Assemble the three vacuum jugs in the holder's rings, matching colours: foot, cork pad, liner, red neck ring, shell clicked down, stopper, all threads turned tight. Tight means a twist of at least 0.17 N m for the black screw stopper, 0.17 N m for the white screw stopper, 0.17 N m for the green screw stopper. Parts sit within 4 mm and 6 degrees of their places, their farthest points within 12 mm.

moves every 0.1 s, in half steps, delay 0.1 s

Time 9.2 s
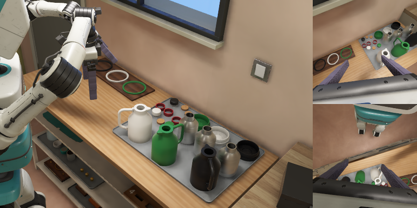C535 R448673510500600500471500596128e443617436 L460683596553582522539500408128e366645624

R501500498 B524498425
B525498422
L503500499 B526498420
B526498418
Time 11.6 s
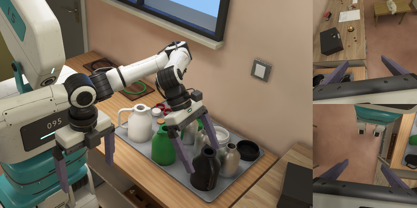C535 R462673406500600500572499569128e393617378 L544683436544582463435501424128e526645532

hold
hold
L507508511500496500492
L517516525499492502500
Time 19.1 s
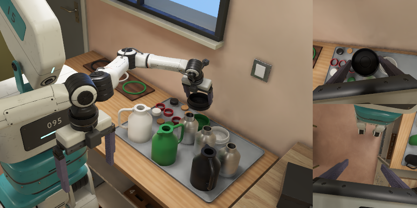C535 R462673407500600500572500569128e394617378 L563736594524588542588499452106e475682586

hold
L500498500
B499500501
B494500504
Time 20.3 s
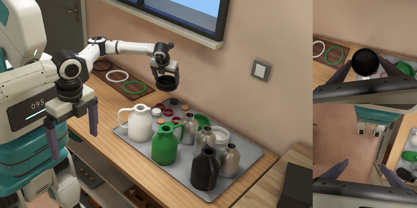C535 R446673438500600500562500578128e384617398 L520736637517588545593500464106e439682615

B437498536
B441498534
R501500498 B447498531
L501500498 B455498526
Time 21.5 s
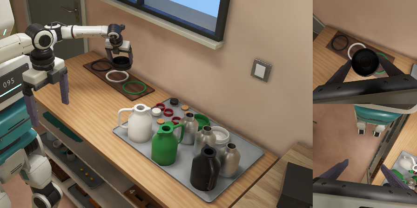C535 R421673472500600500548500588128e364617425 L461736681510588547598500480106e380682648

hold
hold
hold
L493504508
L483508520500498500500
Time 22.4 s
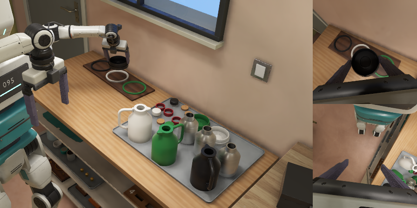C535 R421673473500600500548500588128e364617425 L455739689508588547599500484106e376682648

L441534575500490500500
L439532574502490501500
L439532574502488501500
L439532574503488499500e491510497
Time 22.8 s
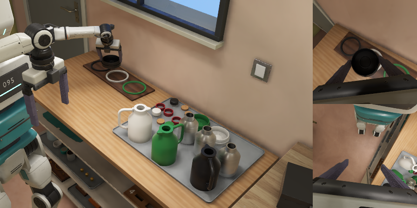C535 R421673473500600500548500588128e364617425 L443747705504588547600500492106e370685647

L439534574501490498500e495516496
L442534573500490500500e503516497
L452532560502492501500
L466530544502494501500
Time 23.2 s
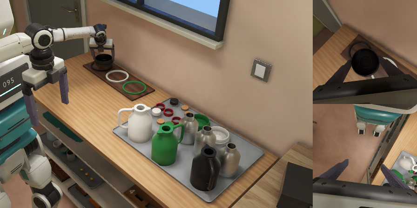C535 R421673473500600500548500588128e364617425 L430754722500588547600500500106e369687646

L482528523
L496524507
L502514501
hold
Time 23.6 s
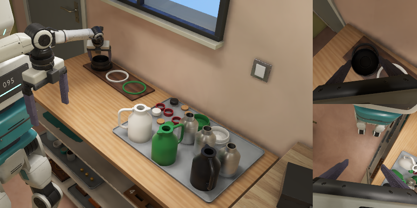C535 R421673473500600500548500588128e364617425 L425760728499588548600500503106e371689646

hold
hold
L498500512
L497504527
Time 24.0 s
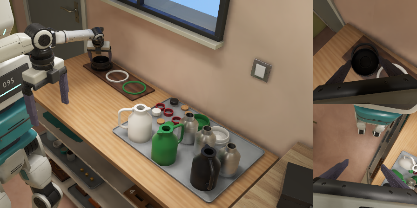C535 R421673473500600500548500588128e364617425 L425761729499588548600500503106e372690646

L498510537500498500500
L499516542
L499524529
L498528512
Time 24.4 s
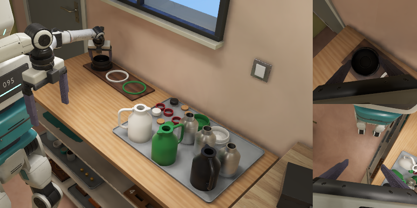C535 R421673473500600500548500588128e364617425 L425764736498588547600500503106e379690647

L499524502
L500518500
L500510500
hold
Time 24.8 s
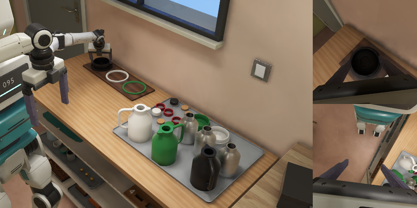C535 R421673473500600500548500588128e364617425 L425769737498588548600500503106e382692646

hold
L500502500500500500515
hold
hold
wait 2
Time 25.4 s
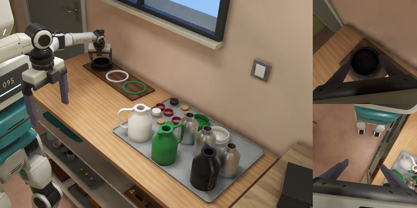C535 R421673472500600500548500588128e364617425 L425769737498588548600500503107e383693646

hold
L500498500
L500486500
L501472498
L504458493500502500500e477488499
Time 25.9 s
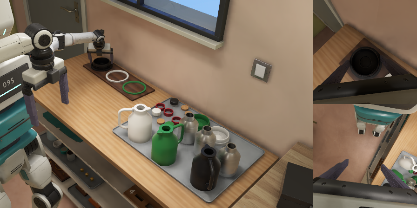C535 R421673473500600500548500588128e364617425 L425769737498588548600500503121e382692646

L511452485500508500500
L529464463500518500500
L548480438500528500492
L560492421498536499500
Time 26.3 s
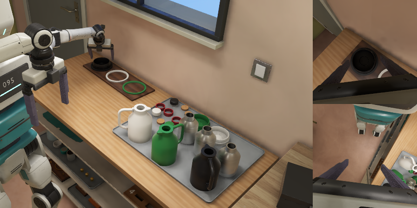C535 R421673473500600500548500588128e364617425 L428759733502588548600500496121e376689646

L567498413498542499500e461504491
L571502410500544500500e471506492
L571504408498544499500e479504493
L569504407498542499492e489502496
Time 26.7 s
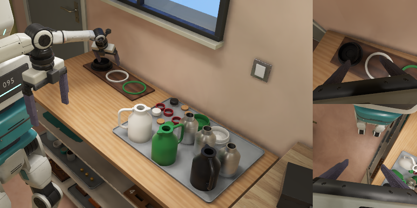C535 R421673473500600500548500588128e364617425 L441758714516587546595500467113e367689645

L570504405498542499500e494502498
L570502405498544499492e502500501
L569502407498544499500e508500503
L569502407498542499492e515496505
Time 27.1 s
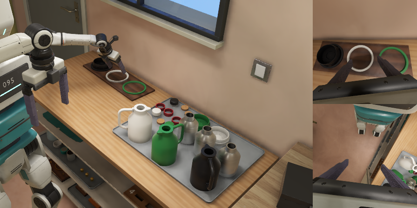C535 R421673473500600500548500588128e364617425 L454759696528588540582500442097e366689645

L569502407500542500500e521500505
L568502405500542500492e525498506
L566502404498542499500e532498506
L565502406498544499492e535494508
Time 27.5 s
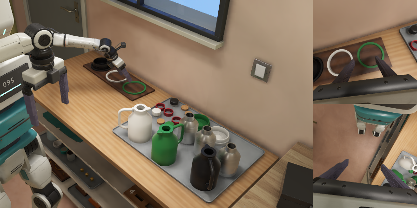C535 R421673473500600500548500588128e364617425 L470759673540588528556501417081e370689646

L567502407498544499500e542494508
L565502406500542500492e551496507
L566500404500542500500e553494505
L564500403498542499492e560492503
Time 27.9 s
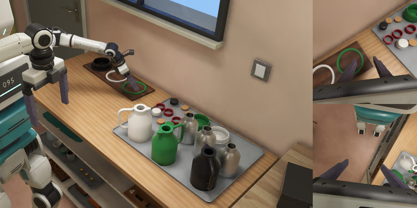C535 R421673473500600500548500588128e364617425 L483759655546588515530500405065e379688647

L564502405498542499500e567488502
L564502405500542500500e570486498
L564500405500542500500e576484494
L564500405500544500500
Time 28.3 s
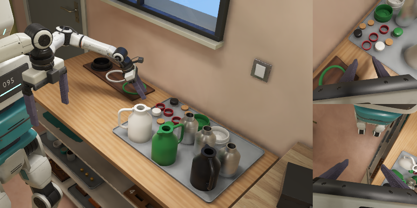C535 R421673473500600500548500588128e364617425 L496760633548588500499500400057e394685647

L561500407500544500500e590460484
L561502407500542500497e597450476
L558504410498540499500e593458468
L550510422498534499500
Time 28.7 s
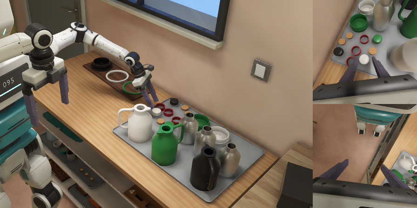C535 R421673473500600500548500588128e364617425 L511760610544588483463500407057e414677643

L536516443500526500500
L520522467500514500500
L506526487
L500518500
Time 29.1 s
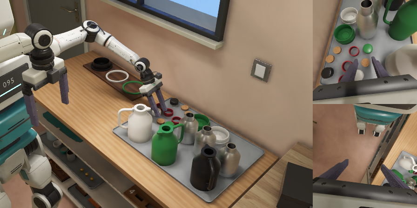C535 R421673472500600500548500588128e364617425 L519763597540588474446500416054e428672635

hold
L500500500500502500500
hold
hold
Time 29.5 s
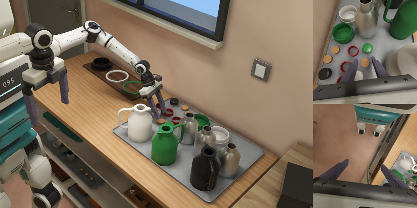C535 R421673473500600500548500588128e364617425 L519766597540588474446500416054e429672635

L500510500
L501520503
L501532503
Re500500500 L501540503e511510491
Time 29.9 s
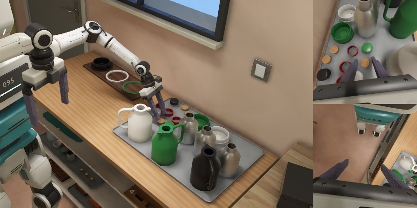C535 R421673473500600500548500588128e364617425 L519768597540588474445500417054e430672634

L499536502
L499524504
L503508499
hold
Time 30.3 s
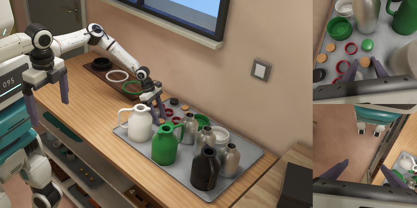C535 R421673473500600500548500588128e364617425 L520775597540588474445500416054e432674632

hold
L497500501500498500482
hold
L500500500
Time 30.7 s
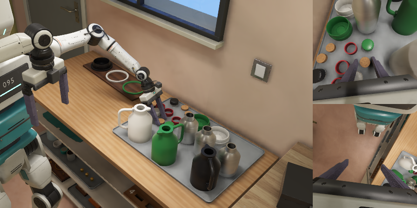C535 R421673473500600500548500588128e364617425 L520775597540588474445500416054e433674632

hold
hold
hold
L500486500500500500493
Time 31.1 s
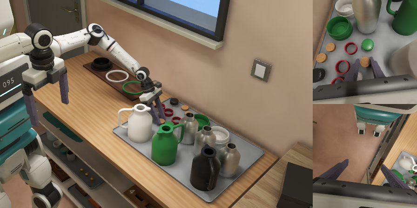C535 R421673473500600500548500588128e364617425 L520775597540588474446500416040e433674632

L500468500500500500504
L496444505
L491430514500496500500
L479444531500488500500
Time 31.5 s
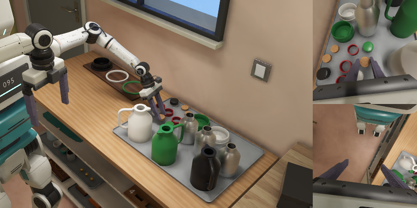C535 R421673472500600500548500588128e364617425 L519766598540588474446500416040e429673634

L466466552500478500500
L452484574498470499500
L441492588498466499500
L436498595500464500500
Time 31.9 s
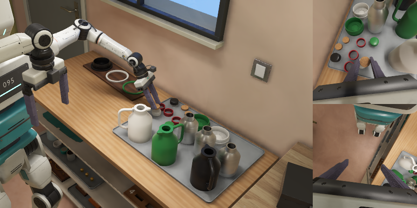C535 R421673473500600500548500588128e364617425 L511759611545588482462500407040e416673642

L438498597500462500500e421502522
L436500597499462502500e423504516
L436500597499462502500e422502512
L434500596502462501500e428496507
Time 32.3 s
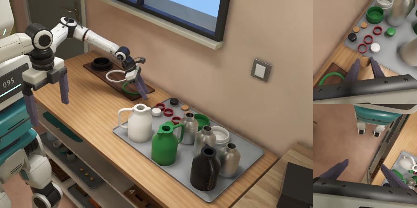C535 R421673473500600500548500588128e364617425 L497759632548588495490499401040e398674648

L434500596502462501500e435494504
L436498597500462500500e439496500
L434498596500462500500e444498498
L434500596500462500500e451500496
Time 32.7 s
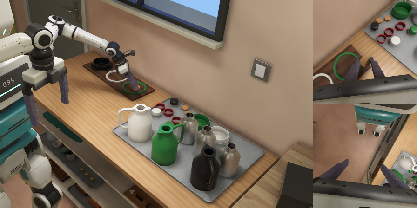C535 R421673473500600500548500588128e364617425 L483759654548588509519500402040e383673649

L434500596500462500500e453496495
L432498595499462502500e458496494
L431498597501462503500e462496494
Re500504500 L434498596502462501500e470500494
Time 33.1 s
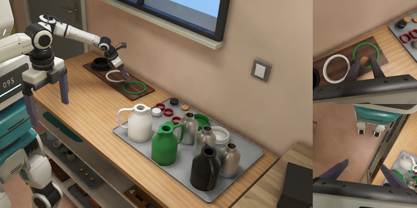C535 R421673472500600500548500588128e364617425 L469758675543588521546499411040e372673648

L432498595500462500500e477498494
L430500595500462500500e482500496
L432500595502462501500e487500496
Re499502502 L432498595502462501500e492506497
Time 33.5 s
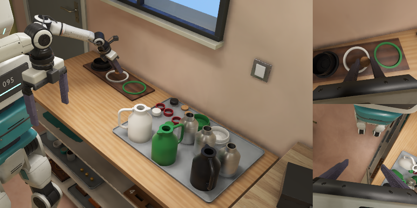C535 R421673473500600500548500588128e365617424 L454758696535588532569499428040e367672647

L430498595500462500500e500502500
L430498595500462500500e508508503
L433494593502462501500e512506502
L433494591502462501500e521512505
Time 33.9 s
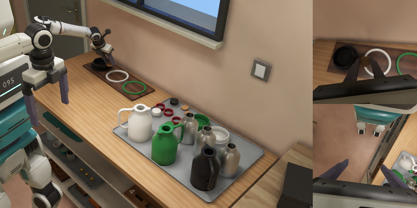C535 R421673473500600500548500588128e364617425 L442758715526588540585499447040e366674647

L432494589501464503500
L443498574502470501500
L458504556502476501500
L476516532502486501500
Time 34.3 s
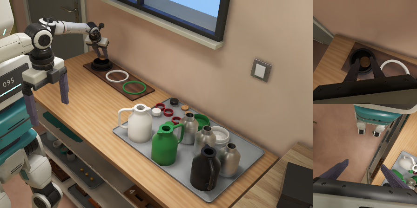C535 R421673473500600500548500588128e364617425 L427757735513588546596499473040e372676648

L492524512
L499516504
hold
hold
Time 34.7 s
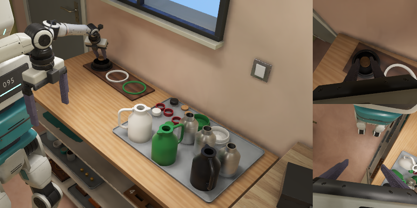C535 R421673473500600500548500588128e364617425 L425760738511588547597500477040e376679648

L501500498
hold
L500502500
L500504500
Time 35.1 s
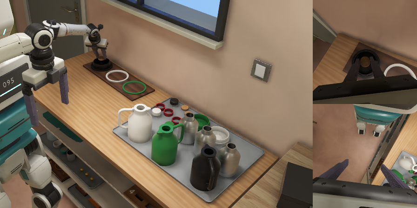C535 R421673473500600500548500588128e364617425 L425761738511588547597500477040e375679648

L500508500
L500516500
L502526501
L503536499
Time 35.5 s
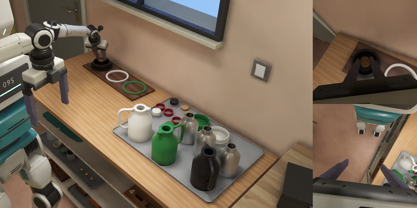C535 R421673473500600500548500588128e364617425 L425763738511588547597500477040e376680648

L503540499
L500532500
L498522499
L498510499
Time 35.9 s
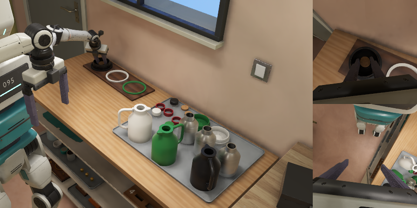C535 R421673473500600500548500588128e364617425 L425771738511588547597500477040e379685648

hold
L500502500
hold
L500502500500500500514
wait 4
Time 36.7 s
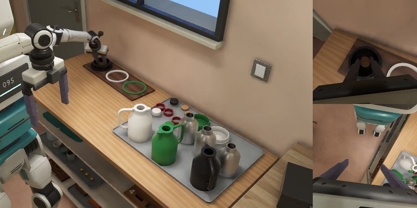C535 R421673472500600500548500588128e364617425 L425771738511588547597500477044e379686647

hold
L500498500
L500486500
L500470500
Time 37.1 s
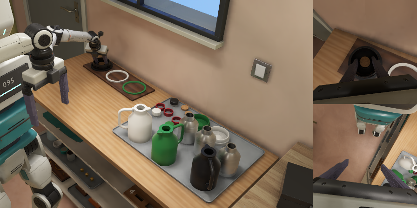C535 R421673473500600500548500588128e364617425 L425771738511588547597500477054e379686647

L501454496e480474502
L508444490500502500500e478468503
L528454467500506500500e473464499
L546470444502512501506e473466499
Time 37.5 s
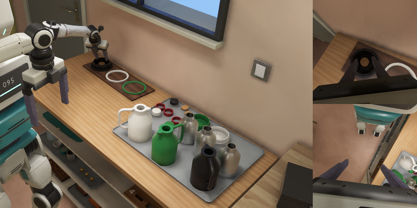C535 R421673473500600500548500588128e364617425 L426762737512588547597500477054e375680648

L561480426502516501500e472468495
L566484417500518500500
L570484412501520498500
L571486410501520498500
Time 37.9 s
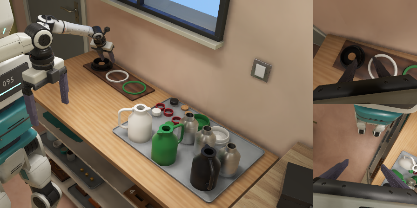C535 R421673473500600500548500588128e364617424 L440756719517587546593500464060e370673648

L570484412501520498500e502488501
L572486412500518500500e510494501
L572484412501518498500e514496503
L571484410501520498500
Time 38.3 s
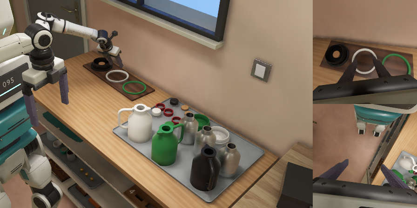C535 R421673473500600500548500588128e364617425 L455753699524586544587500451060e370669648

L571484410501520498500
L570486412500520500500
L570486412502518501500e540504505
L571484410503518499500e543510504
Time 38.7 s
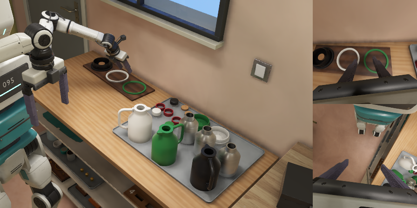C535 R421673473500600500548500588128e364617425 L469749680531586541579500439060e376668649

L572482410501520496500
L570484412501520498500
L570486412501520498500
L570486412501518498500
